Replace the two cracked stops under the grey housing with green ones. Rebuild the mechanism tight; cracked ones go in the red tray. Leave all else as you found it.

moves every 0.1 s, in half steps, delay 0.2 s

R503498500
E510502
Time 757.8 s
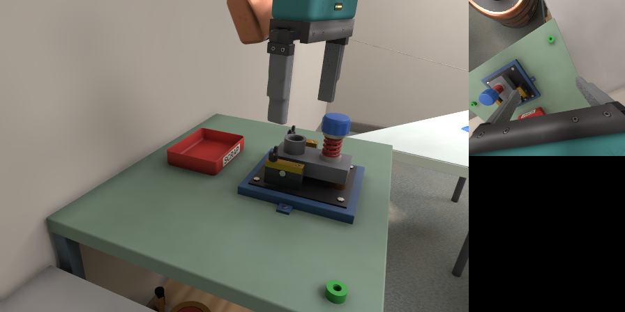C526 R523531349500600500437500423110

E534507
E563513
E581517
E578516
E554511
hold
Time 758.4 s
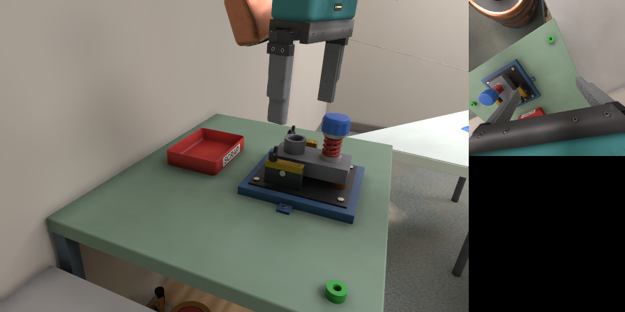C526 R523531349500600500437500423110

hold
hold
hold
hold
hold
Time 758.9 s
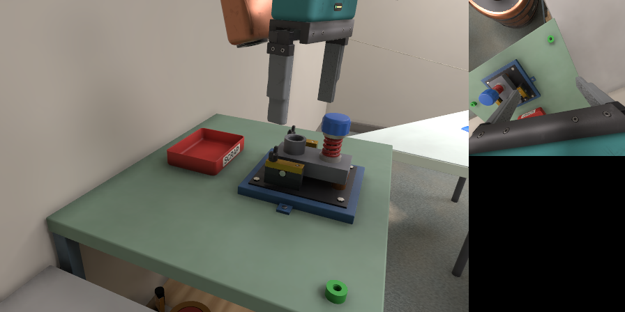C526 R523531349500600500437500423110

R506482508500514500500
R512470518500532500460
R522466536500564500460
R532472549500590500464
R536484559500610500500
R540490563500618500500
R539496564502620501500
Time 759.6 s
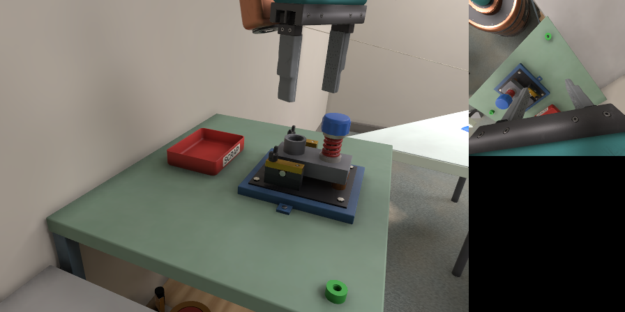C526 R527526355500600500413500451066

R541498566502620500500
R539498565502620500500
R539498566500622500500
R540496566500622500500
R541496565500622500500
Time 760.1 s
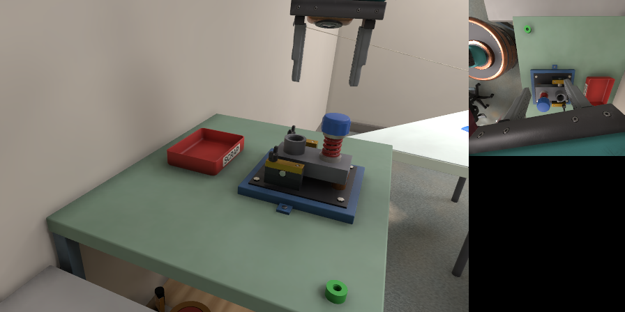C526 R534526369500600500407500536066

R540496565500620500500
R539498564501620499500
R538506566501620498500
R538520564501620498500
R536546558500610500500
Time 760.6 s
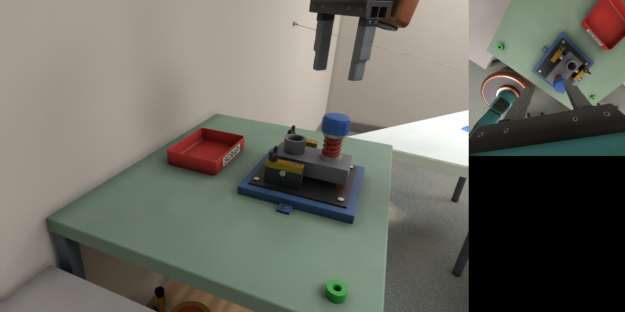C526 R542526383500600500469500595066

R531566550500594500500
R522568534500564500500
R513554517500536500500
R506530506
hold
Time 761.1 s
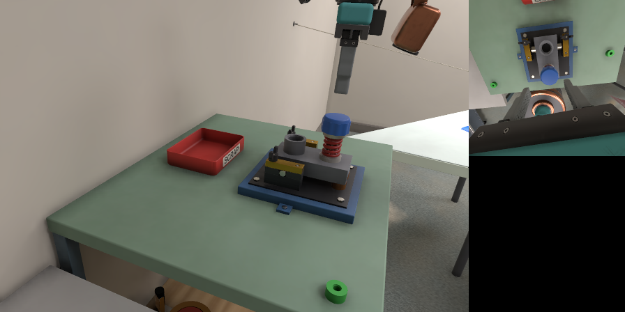C526 R548535393500600500534500594066

R502500499
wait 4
R504496498
hold
hold
R501512497
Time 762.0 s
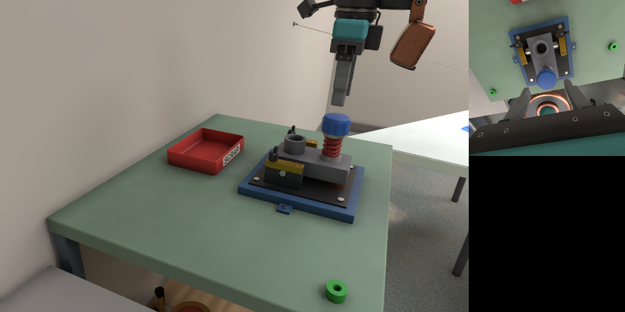C526 R549539394500600500540500592066

R501530497
R501554497
R502566499
R502562499
R502546499
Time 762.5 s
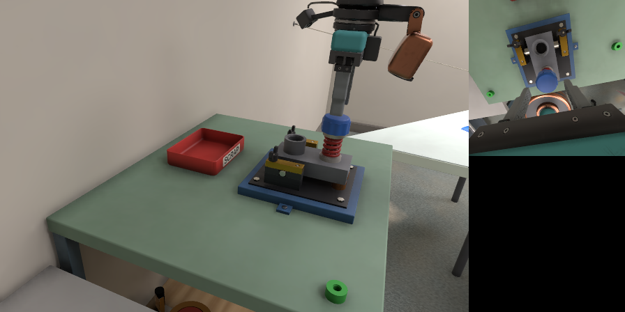C526 R549546394500600500540500592066

R501524497
hold
hold
R502498499500502500470
hold
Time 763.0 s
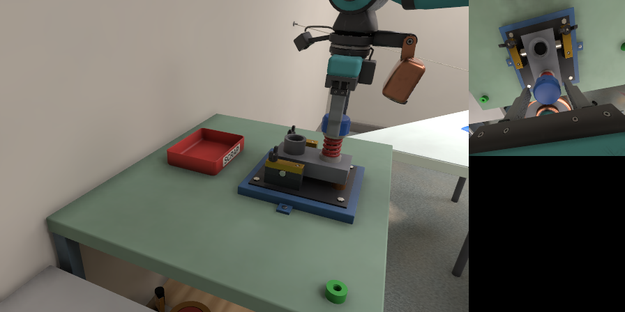C526 R549553393500600500540500592066

hold
R502498499500500500500
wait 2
R502498499500456500500
R502498499500412500500
R502498499500376500500
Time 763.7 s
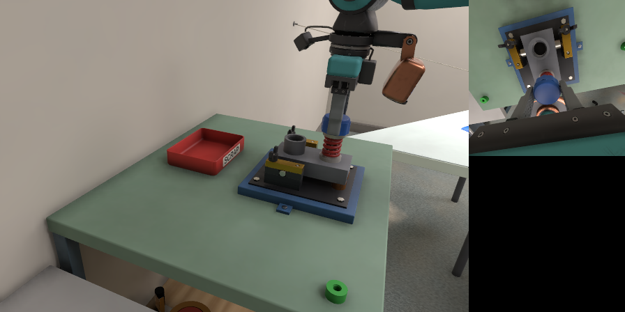C526 R549553394500600500537500593049

R502498498500368500500
R502498498500366500500
R500498498500366500500
R501498498500366500500
R502498497500366500500
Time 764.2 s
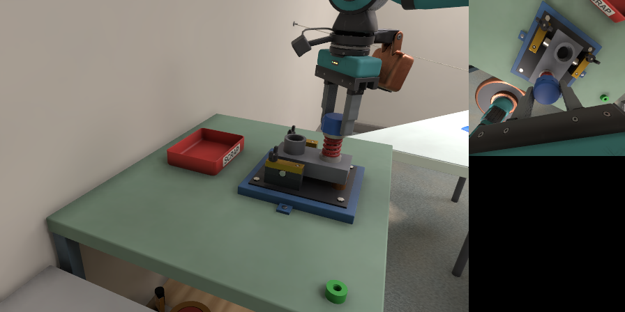C526 R549553394500600500456500590049

R503498497500366500500
R502498496500366500500
R503498497500366500500
R503498495500366500500
R504498496500366500500
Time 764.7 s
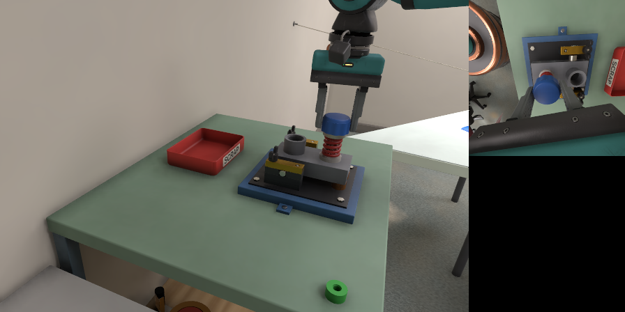C526 R549553394500600500401500514049

R503498496500366500500
R503498497500366500500
R505498496500366500500
R504498496500366500500
R505498496500366500500
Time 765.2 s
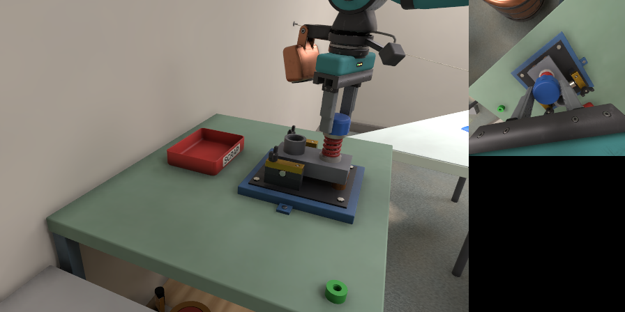C526 R548553394500600500433500426049

R505498497500366500500
R505498497500366500500
R506498498500366500500
R504498499500366500500
R505498498500366500500
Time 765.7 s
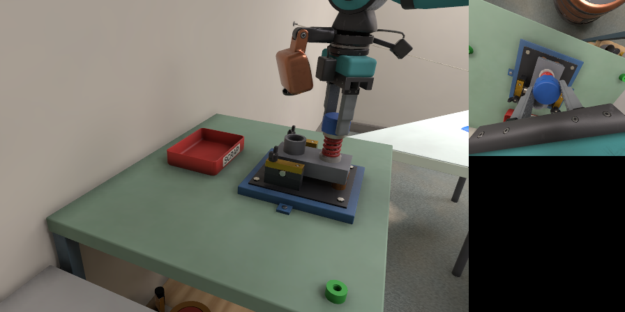C526 R548553394500600500524500403049

R505498499500366500500
R504498498500366500500
R504498499500366500500
R504498500500366500500
R504498499500366500500
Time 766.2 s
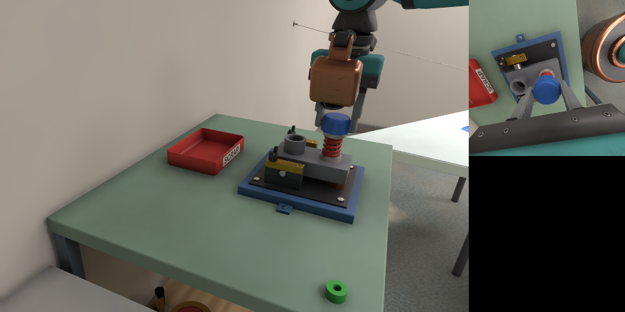C526 R548553393500600500594500466049

R504498500500364500500
R504498501500372500500
R502498501500408500500
R503498499
hold
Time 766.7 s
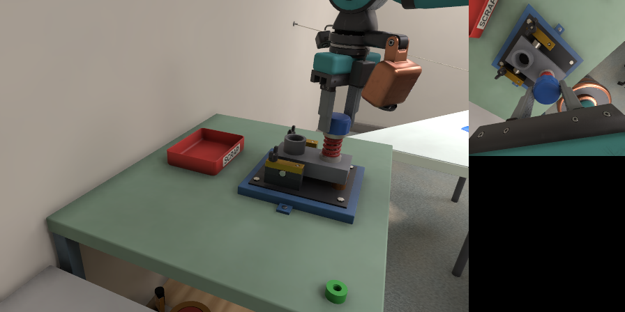C526 R549553394500600500578500562049

hold
hold
R503498500500500500510
hold
hold
R501498499
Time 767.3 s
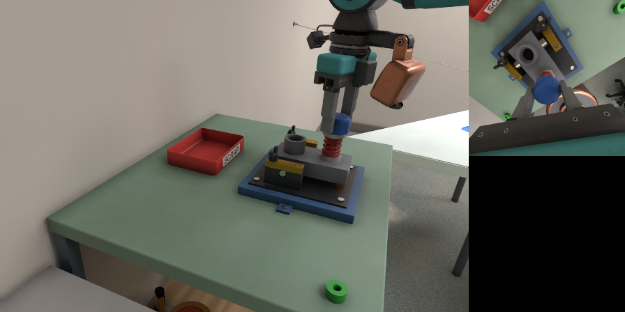C526 R549553394500600500574500567054

R501498499500508500500
R501498499500546500500
R501498499500590500500
R501498498500626500500
R501498498500640500500
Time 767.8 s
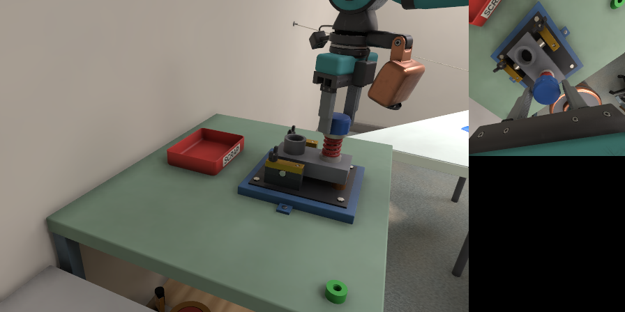C526 R549553394500600500586500550059

R503498499500644500500
R502498500500644500500
R502496500500644500500
R502496499500644500500
R502496499501644502500
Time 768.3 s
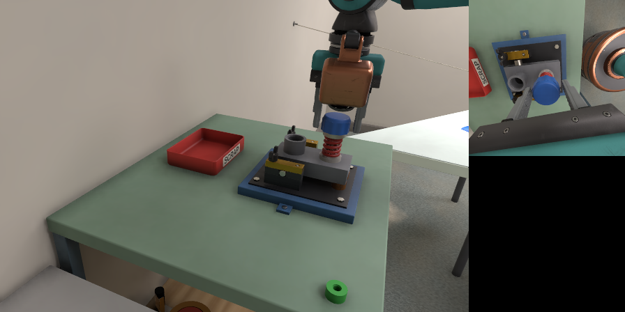C526 R549553394500600499588499452059

R502498499501644502500
R501498498502644501500
R501498498500644500500
R502498499500644500500
R502498498500644500500
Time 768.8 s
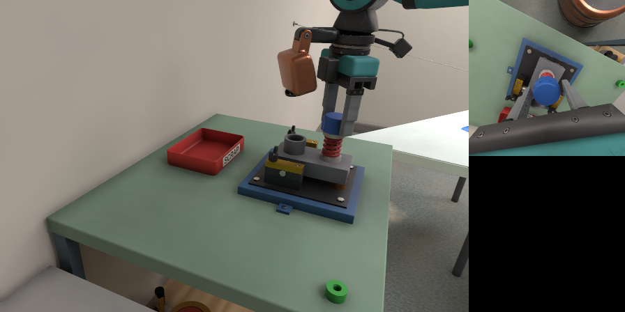C526 R549553394500600500502500400059

R502498500500644500500
R502498499500642500500
R502498499500642500500
R501498499500644500500
R501498498500644500500
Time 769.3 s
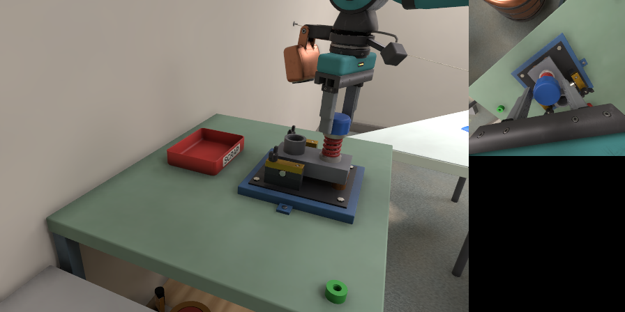C526 R549553394500600500420500440059

R501498498501644498500
R502498500500644498500
R502496500500644498500
R502498499500644500500
R502496499500644500500
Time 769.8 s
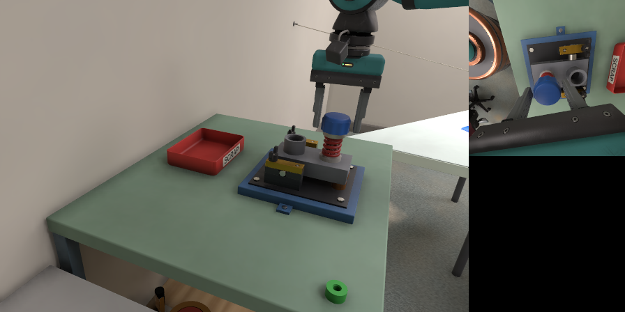C526 R549553394500600500408500539059

R502498499500644500500
R501498498500642500500
R501498498500642500500
R502498499500636500500
R502498500500598500500
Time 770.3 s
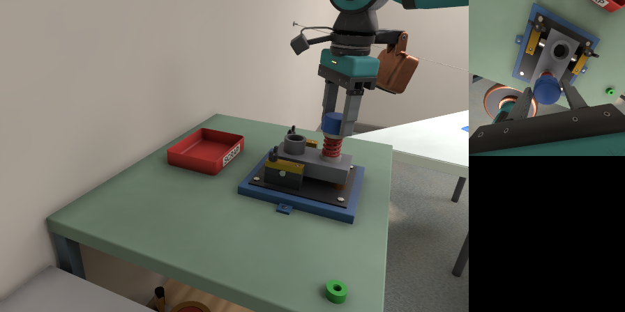C526 R549553394500600500487500599059

R502498500
R502498499500516500500
R502498499500502500477
hold
hold
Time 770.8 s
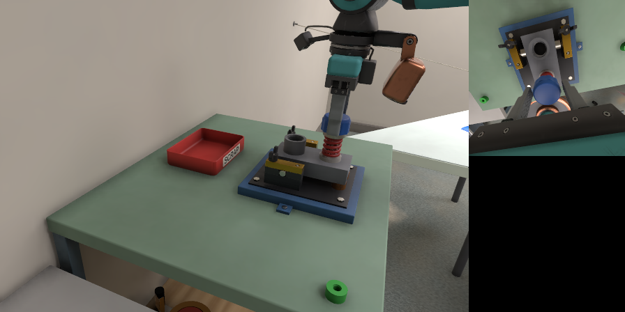C526 R549553394500600500540500592058

hold
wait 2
R502496499500454500500
R502496499500408500500
R502496499500368500500
R502496498500358500500
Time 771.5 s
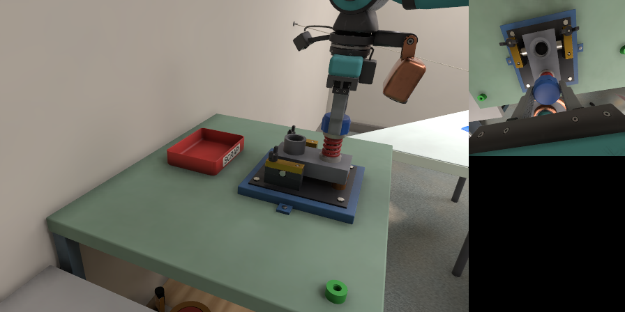C526 R549553394500600500529500596048

R502496498500356500500
R500496498500356500500
R501496498500356500500
R502496497500356500500
R502496496500356500500
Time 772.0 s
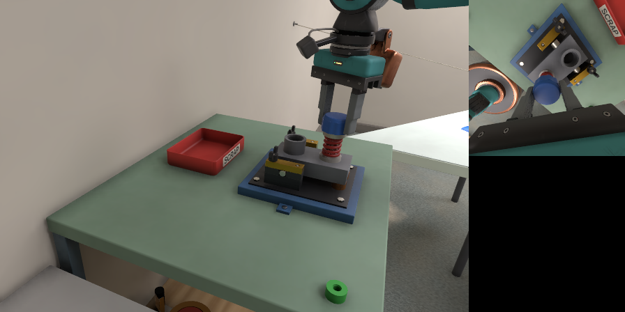C526 R549553394500600500426500567048

R502496496500356500500
R503496497500356500500
R504496496500356500500
R502496496500356500500
R503496497500356500500
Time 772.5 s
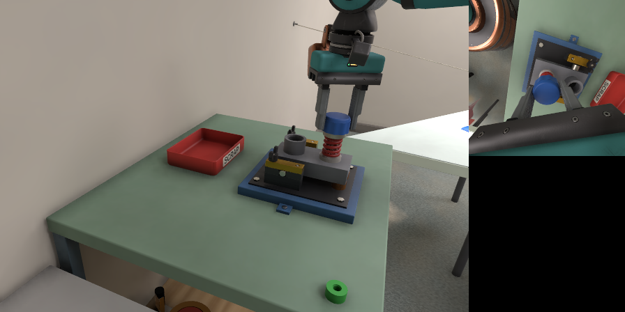C526 R548553394500600500402500479048

R505496496500356500500
R504496496500358500500
R505496496500358500500
R505496498500356500500
R505496497500356500500
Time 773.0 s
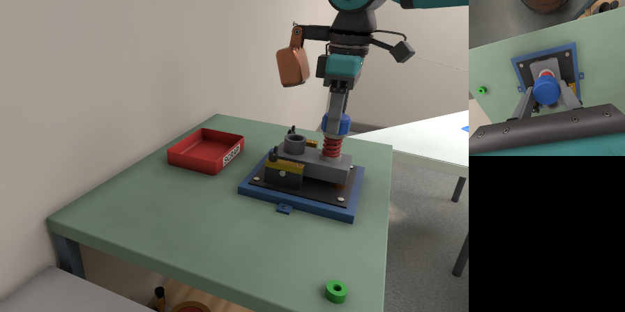C526 R548553394500600500469500405048

R506496498500356500500
R504496499500356500500
R505496498500356500500
R506496499500356500500
R504496499500356500500
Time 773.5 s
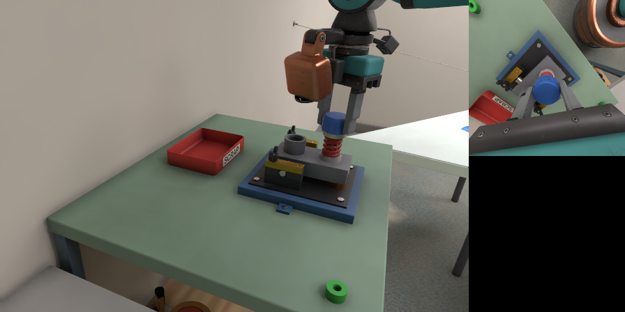C526 R548552394500600500574500433048

R504496500500356500500
R504496499500356500500
R504496500500356500500
R504496500500364500500
R502496501500404500500
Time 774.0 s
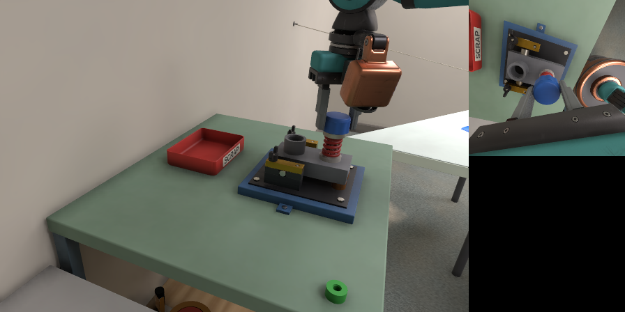C526 R549552393500600500598500520048

R503496499500448500500
hold
hold
hold
R503498500500500500511
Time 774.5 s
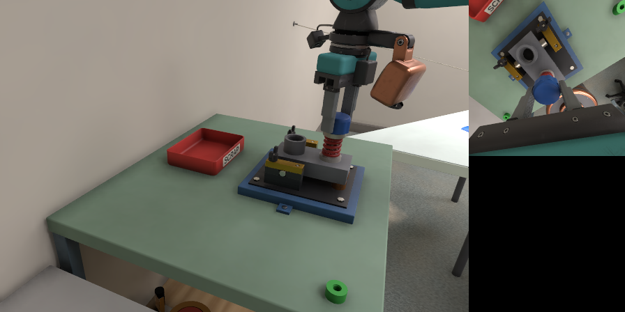C526 R549552394500600500574500568048

hold
hold
hold
R501498499500508500500
R501496499500546500500
R501496499500592500500
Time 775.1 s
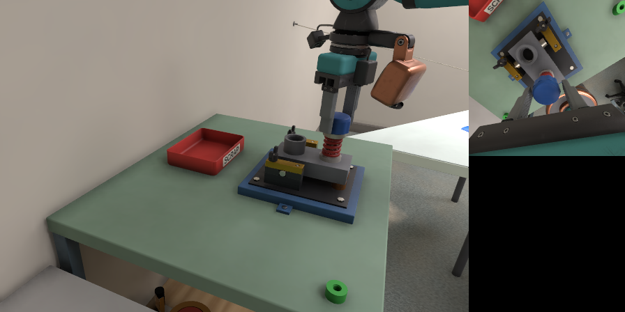C526 R549552394500600500574500568059

R501498498500628500500
R501498498500640500500
R503498499500644500500
R502498500500644502500
R502498500500644502500
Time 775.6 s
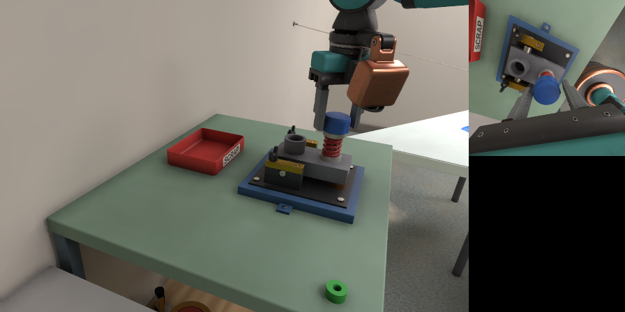C526 R549552394501600500599499512059

R502498499501644502500
R502496499500644500500
R502496499500644500500
R501498498500644500500
R501498498500644500500
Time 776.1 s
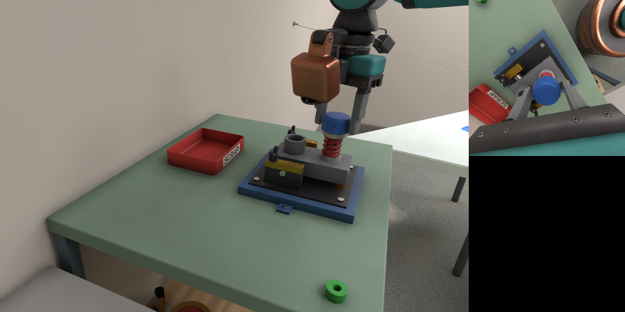C526 R549552394500600500560500420059

R502498499500642500500
R502498498500642500500
R502498500502644500500
R502498499502644499500
R502498499502644499500
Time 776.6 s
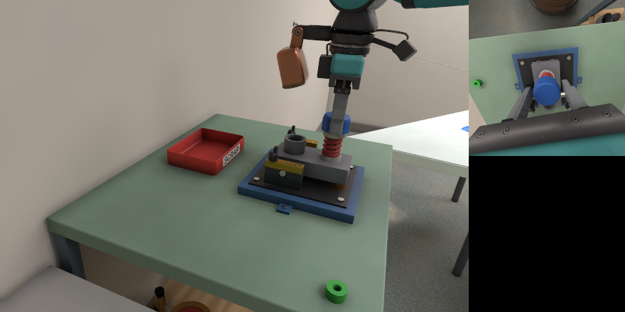C526 R549552394500600499461499408059

R501498499500644500500
R501496498502644501500
R501496498502644501500
R502496498500644500500
R502498500500644500500
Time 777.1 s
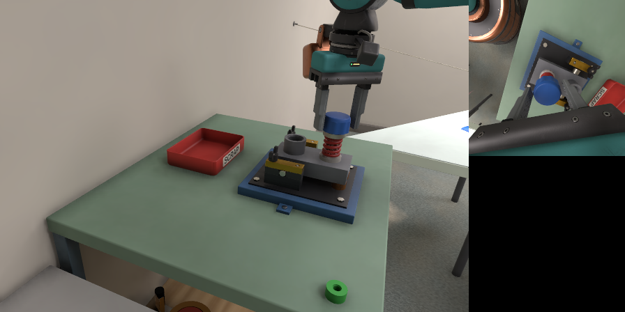C526 R549552394500600500400500498059

R502498499500642500500
R502498499500642500500
R502498499500644500500
R501498498500644500500
R500498500500644500500
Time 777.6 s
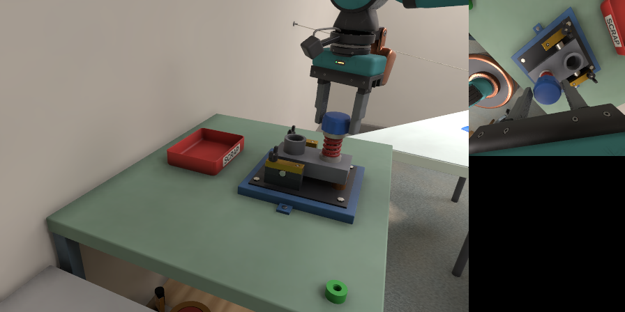C526 R549552394500600500439500580059

R500498498500636500500
R502498500500598500500
hold
hold
R502498499498502501477
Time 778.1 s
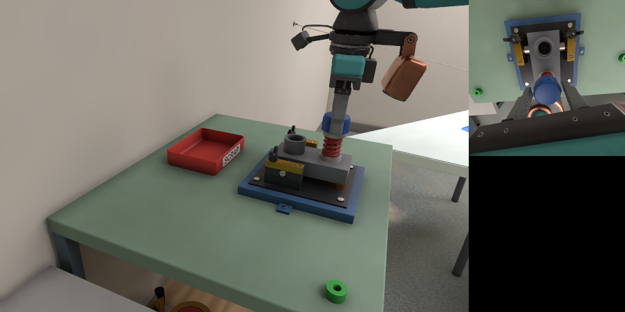C526 R549552393500600501533499594059

hold
hold
hold
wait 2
R502498499500454500500
R502498499500406500500
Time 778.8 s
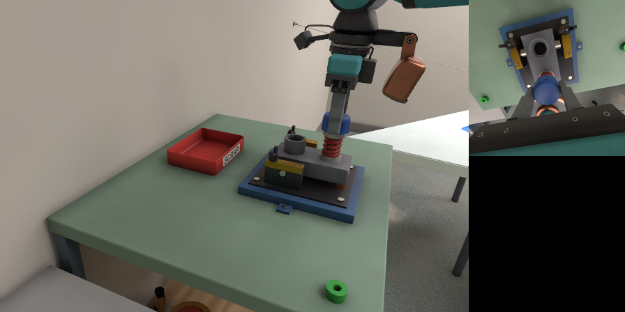C526 R549552394500600500540500592048

R502498499500368500500
R502498498500358500500
R502498498500358500500
R502498498500356500500
R501498498500356500500
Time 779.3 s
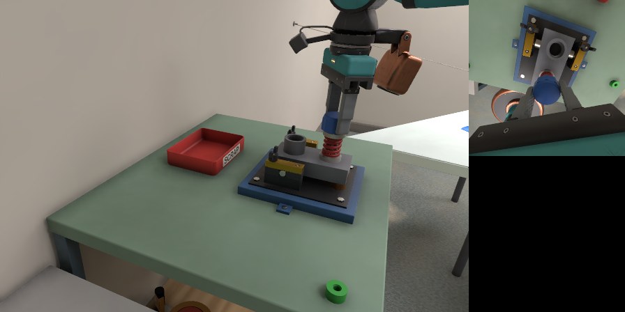C526 R549552394500600500469500595048

R502498497500356500500
R503498497500356500500
R502498496500356500500
R503498497500356500500
R504498496500356500500
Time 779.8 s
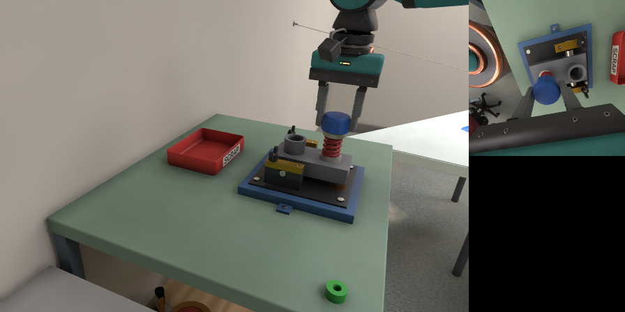C526 R549552394500600500405500531048

R502498496500356500500
R503498497500356500500
R504498498500356500500
R504498496500356500500
R505498496500356500500
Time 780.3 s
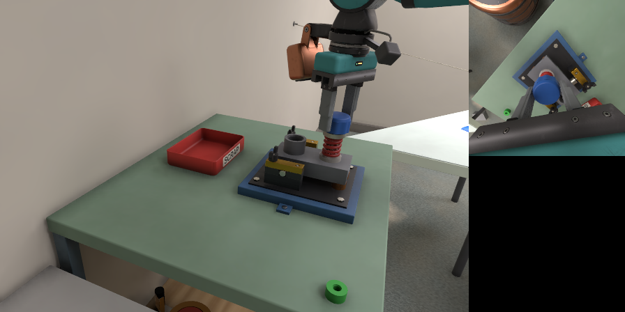C526 R548552394500600500425500433048

R505498498500356500500
R505498497500356500500
R504498498500356500500
R504498499500356500500
R505498498500356500500
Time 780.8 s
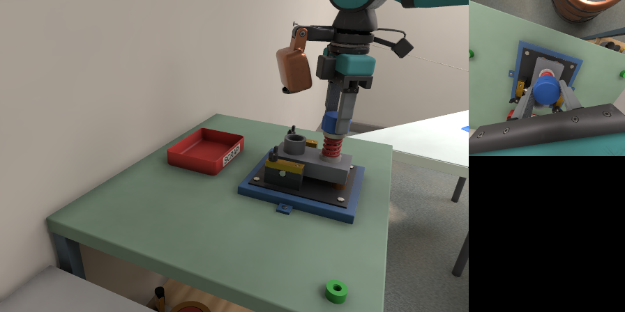C526 R548552394500600500520500402048

R504498498500356500500
R504498499500356500500
R504498500500358500500
R504498499500358500500
R504498500500356500500
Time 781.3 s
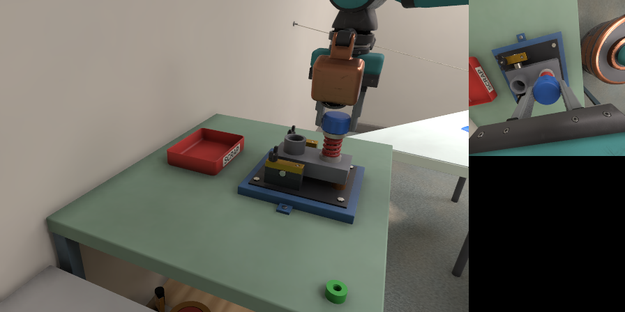C526 R548552394500600500598500479048

R504498500500364500500
R503498499500402500500
R503498499500448500500
hold
hold
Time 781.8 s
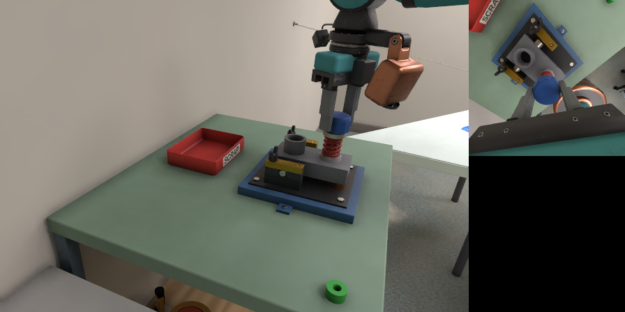C526 R549552394500600500576500565048

hold
R503498500500500500511
hold
hold
hold
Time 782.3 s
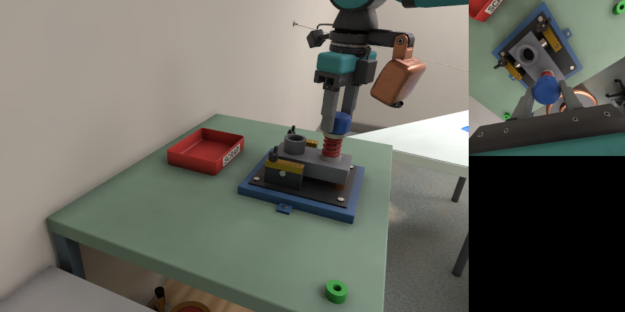C526 R549552394500600500574500567059

R501496499500508500500
R501496499500546500500
R501498499500592500500
R501498498500626500500
R501498498500640500500
